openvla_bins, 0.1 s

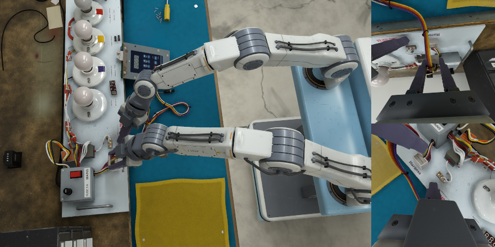R -209 53 1095, -42 67 61, -77 -62 16, 0. L -218 110 1005, -61 29 74, 9 95 -29, 31. Camera 2021, 2 -29 -96

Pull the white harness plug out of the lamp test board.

128 128 126 128 128 128 0 131 128 128 128 128 128 67
